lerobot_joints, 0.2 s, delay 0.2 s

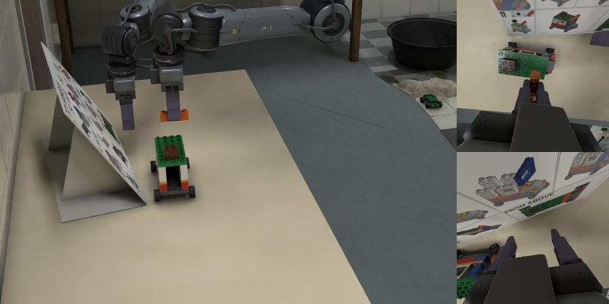R joints -29 7 -15 109 10 -80 55, 242 -189 87, 0 0 -100, -74 -67 0, 70. L joints -6 2 -37 106 -15 -100 1, 304 9 181, 1 0 -100, -77 -64 -1, 14. Torso joints 698. Base. Camera 1465 940 925, -72 -49 -50, -55 84 -3
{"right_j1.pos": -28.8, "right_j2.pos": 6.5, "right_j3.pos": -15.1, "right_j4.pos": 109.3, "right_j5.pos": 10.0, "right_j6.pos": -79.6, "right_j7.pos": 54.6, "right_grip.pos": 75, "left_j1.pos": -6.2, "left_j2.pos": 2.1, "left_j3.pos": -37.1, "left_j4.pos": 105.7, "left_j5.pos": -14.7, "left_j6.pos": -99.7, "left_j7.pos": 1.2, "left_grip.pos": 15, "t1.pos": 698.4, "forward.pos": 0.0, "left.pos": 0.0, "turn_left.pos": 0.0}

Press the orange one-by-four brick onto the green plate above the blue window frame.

{"right_j1.pos": -28.8, "right_j2.pos": 6.5, "right_j3.pos": -15.2, "right_j4.pos": 109.2, "right_j5.pos": 10.1, "right_j6.pos": -79.7, "right_j7.pos": 54.7, "right_grip.pos": 75, "left_j1.pos": -3.4, "left_j2.pos": 2.1, "left_j3.pos": -42.5, "left_j4.pos": 96.4, "left_j5.pos": -12.5, "left_j6.pos": -92.6, "left_j7.pos": 7.1, "left_grip.pos": 0, "t1.pos": 698.5, "forward.pos": 0.0, "left.pos": 0.0, "turn_left.pos": 0.0}
